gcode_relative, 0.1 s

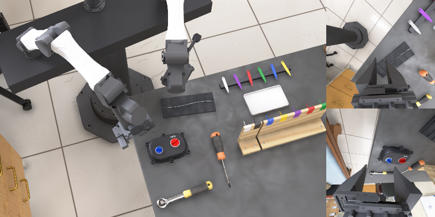R 568 -94 902, 47 15 -87, -4 99 15, 75. L 430 158 915, -8 15 -99, 82 57 2, 24. Camera 1100 -267 2271, -38 19 -90, 45 89 0

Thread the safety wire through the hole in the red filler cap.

T1 G91 G1 X20.2 Y-2.6 Z-5.9 A-0.1 B-3.0 C0.2 S75.0
T2 G91 G1 X7.1 Y-0.1 Z-5.2 A0.4 B0.2 C-4.2 S24.3
